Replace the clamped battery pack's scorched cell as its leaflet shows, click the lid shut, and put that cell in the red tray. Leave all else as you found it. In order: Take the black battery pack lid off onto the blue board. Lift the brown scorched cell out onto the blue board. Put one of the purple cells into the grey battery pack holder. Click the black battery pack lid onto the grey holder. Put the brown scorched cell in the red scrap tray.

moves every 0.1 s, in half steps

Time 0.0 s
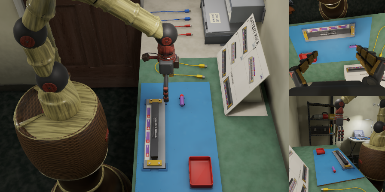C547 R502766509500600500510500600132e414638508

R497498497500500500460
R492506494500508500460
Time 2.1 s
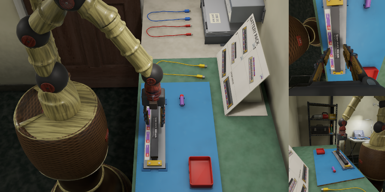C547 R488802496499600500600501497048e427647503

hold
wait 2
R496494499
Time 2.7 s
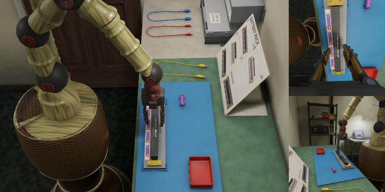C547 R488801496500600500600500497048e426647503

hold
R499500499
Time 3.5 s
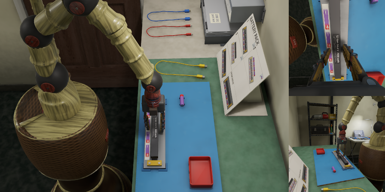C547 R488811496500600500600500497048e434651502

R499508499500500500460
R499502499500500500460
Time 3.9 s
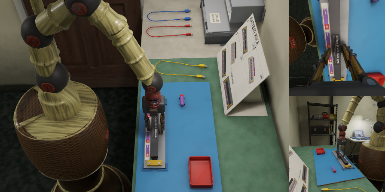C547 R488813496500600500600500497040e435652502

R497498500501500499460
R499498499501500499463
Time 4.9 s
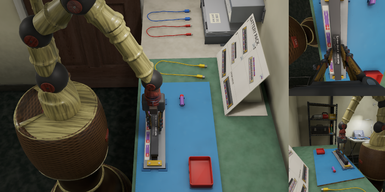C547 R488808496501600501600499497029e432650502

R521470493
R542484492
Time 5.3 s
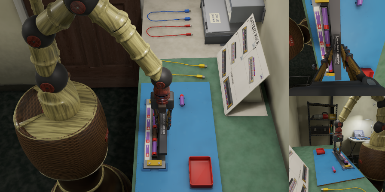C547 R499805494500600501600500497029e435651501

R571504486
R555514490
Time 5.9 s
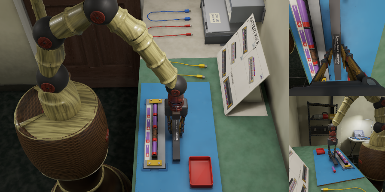C547 R510814492500600501600500497029e448659499

R497518500499500499500
R497512500
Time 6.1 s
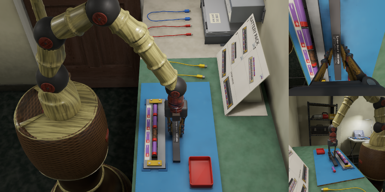C547 R510817492500600500600500497029e450661499

R497506500
hold
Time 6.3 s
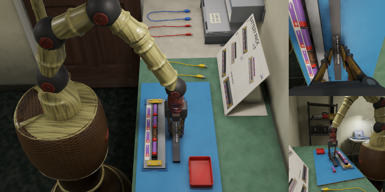C547 R510818492500600500600500497029e450661499

hold
R497496497500500500513
hold
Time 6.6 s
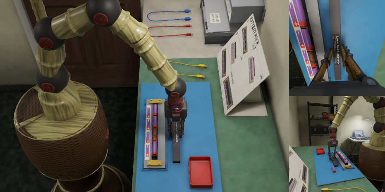C547 R510818492500600500600500497029e450661499

hold
hold
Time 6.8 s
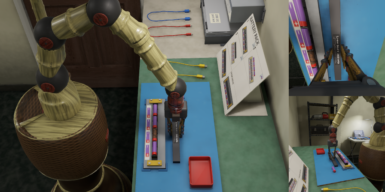C547 R510818492500600500600500497029e450661499

hold
hold
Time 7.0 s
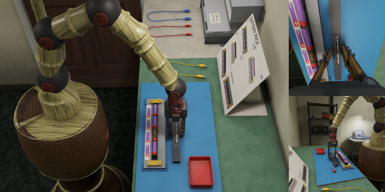C547 R510818492500600500600500497038e450661499

hold
hold
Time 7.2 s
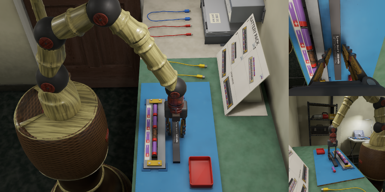C547 R510818492500600500600500497042e450661499

R499484499
R497468500
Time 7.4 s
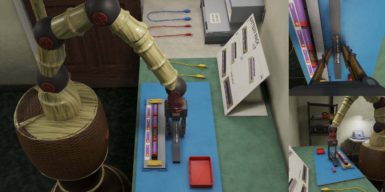C547 R510816492500600500600500497042e450661499

R492450497
R482444496500500500489
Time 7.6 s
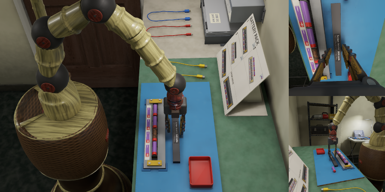C547 R509810492501600500600499497042e446658500

R466454491
R446472488
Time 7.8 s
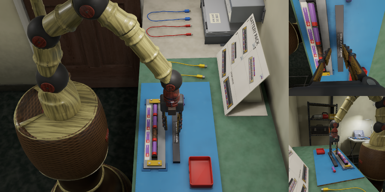C547 R505806491501600500600499497039e441654500

R435488485
R431496484
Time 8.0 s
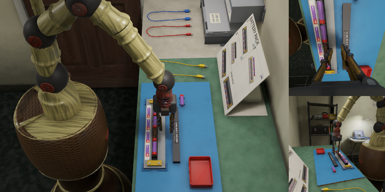C547 R500805490501600500600499497031e436651499

R438500485
R449498488
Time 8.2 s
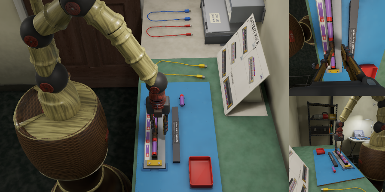C547 R493805488501600500600499497031e432650499

R463498491
R477498494
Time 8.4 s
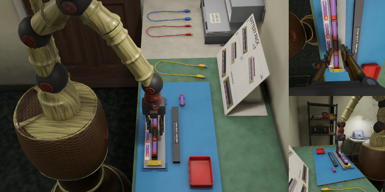C547 R488805487501600500600499497031e430649499

hold
R496498499
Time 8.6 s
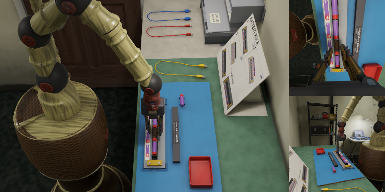C547 R487805487501600500600499497031e429649499

hold
hold
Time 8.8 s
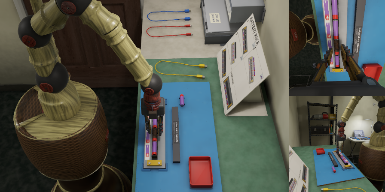C547 R487806487500600500600500497031e429649499

R499508499
R499520499
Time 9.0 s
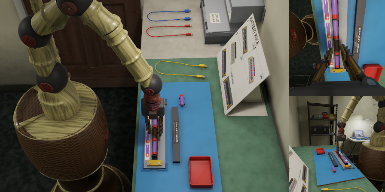C547 R487807487500600500600500497031e430649498

R497524500
R499520499
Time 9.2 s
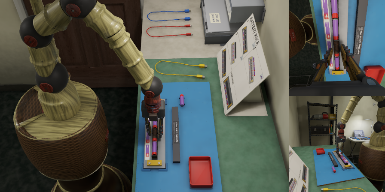C547 R488810487500600500600500497031e432651498

R496514499
R496508499500500500469
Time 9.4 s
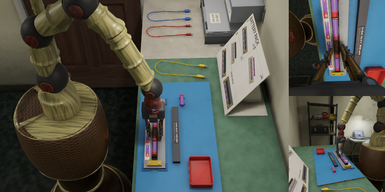C547 R487812487500600500600500497031e434652498

R497504500
R499502499
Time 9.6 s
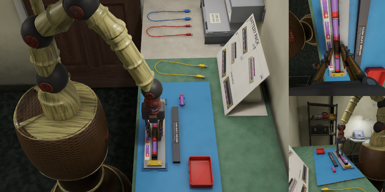C547 R487812487500600500600500497028e435652497

R499500499
hold
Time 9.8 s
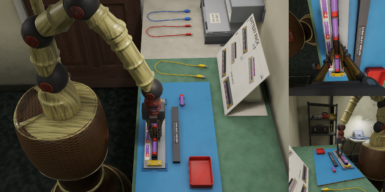C547 R488813487500600500600500497019e435653497

hold
hold
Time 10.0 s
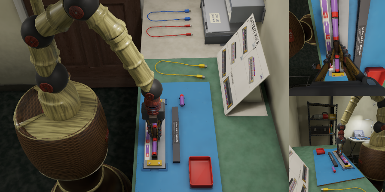C547 R487812487500600500600499497017e435652497

R497488500
R497476500
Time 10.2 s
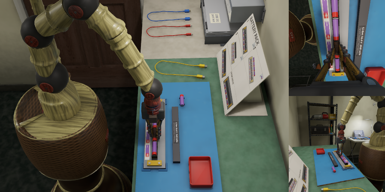C547 R487812487500600500600500497017e434652498

R503462500
R508458500
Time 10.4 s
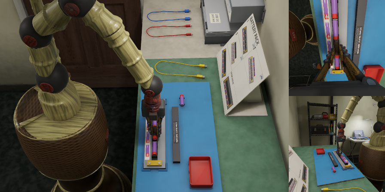C547 R488807487500600500600500497017e431650498

R532470504
R557486509
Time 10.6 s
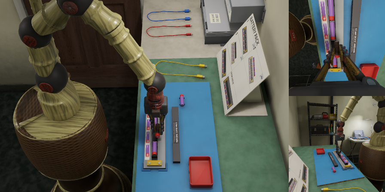C547 R492804488500600500600500497017e431649499

R579496512
R593496515
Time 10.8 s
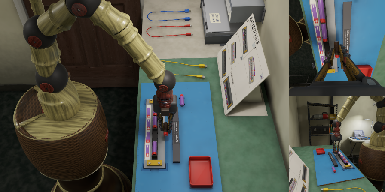C547 R502805489499600500600501497017e437651499

R599496518
R595496516
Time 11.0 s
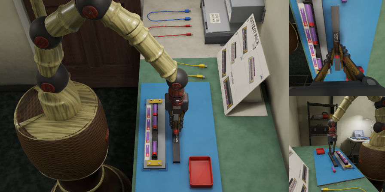C547 R513805491499600500600501497017e443654500

R586498513
R571504512
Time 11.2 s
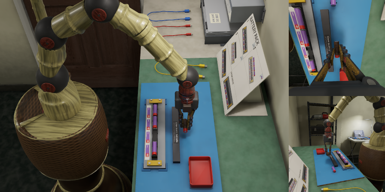C547 R520805493499600500600501497017e449658500

R547522507
R525538503
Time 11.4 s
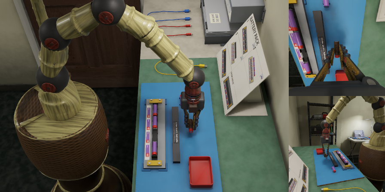C547 R527809494499600500600501497017e454661501

R508540500
R499532499
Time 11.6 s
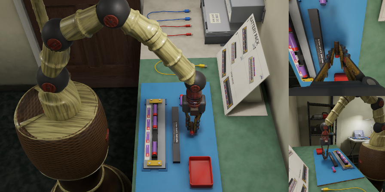C547 R528813494500600500600500497017e457664501

R496520499
R497510497501500499513
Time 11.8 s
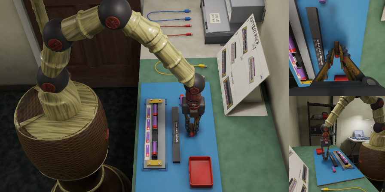C547 R528815494500600500600500497017e458666500

R499504499
R499502499
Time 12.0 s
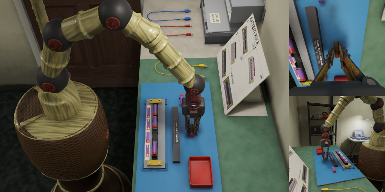C547 R528816494500600501600500497017e459666500

R499500499
hold
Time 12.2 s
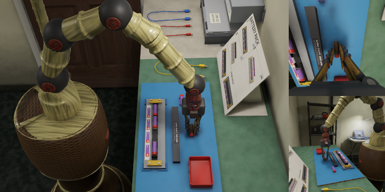C547 R528816494500600501600500497023e459666500

hold
hold
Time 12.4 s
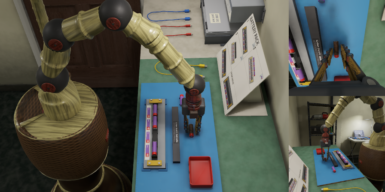C547 R528816494500600501600500497030e459666500

hold
hold
hold
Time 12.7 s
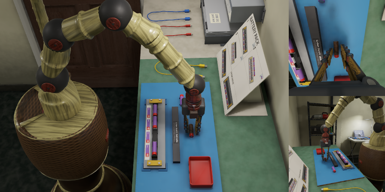C547 R528816494500600501600500497030e459666500

R497478500
R496462501500500500503
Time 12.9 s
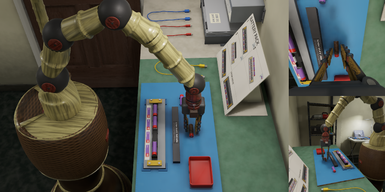C547 R528814494500600501600500497030e458666500

R496454516500500500503
R490462535500500500503
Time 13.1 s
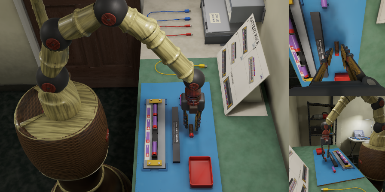C547 R527810495500600501600500497030e456663501

R488476562500500500503
R485490585
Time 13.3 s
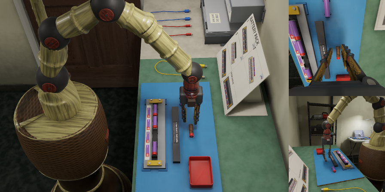C547 R526808504501600500600500497033e453661505

R484498597
R482498599
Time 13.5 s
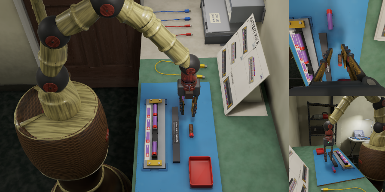C547 R525808513500600500600500497033e453660510

R481496597
R482496590
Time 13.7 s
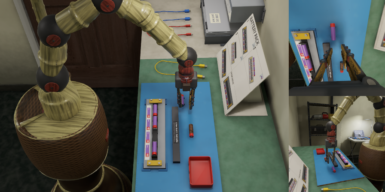C547 R522808526500600500600500497033e451660515

R485496576
R488498562
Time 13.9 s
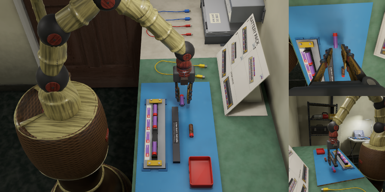C547 R521808534500600500600500497033e451660519

R491498542
R494496525
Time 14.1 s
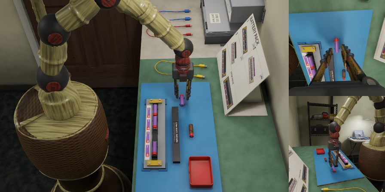C547 R520808539500600500600500497033e451660522

R497496511
hold
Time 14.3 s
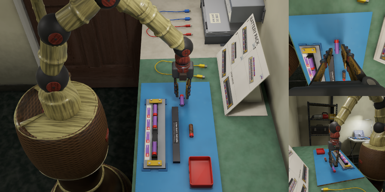C547 R520808540500600500600500497033e450660522

R497496497500500500500
R497496497
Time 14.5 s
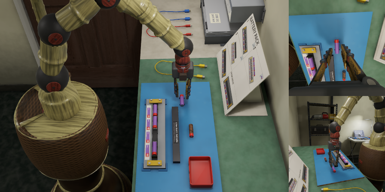C547 R520808540500600500600500497033e450660522

hold
R497500500500500500497
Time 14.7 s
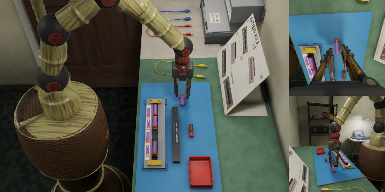C547 R520808540500600500600500497033e450660523

R499510499500500500497
R500522500500500500497
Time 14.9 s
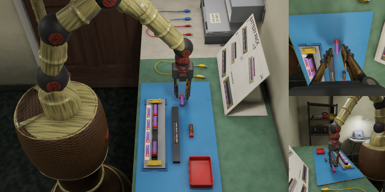C547 R520810540500600500600500497033e451661523

R500528500
R497526500
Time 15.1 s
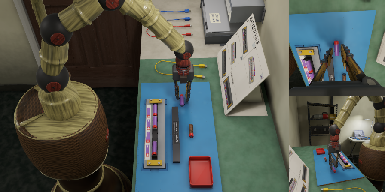C547 R521812540500600500600500497030e453663523

R496518499
R496510499501500499470
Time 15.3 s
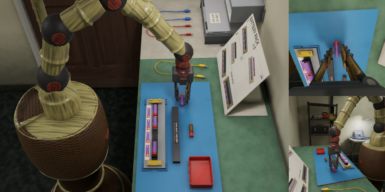C547 R520815540500600500600500497029e454664524

R497504497
R497502497
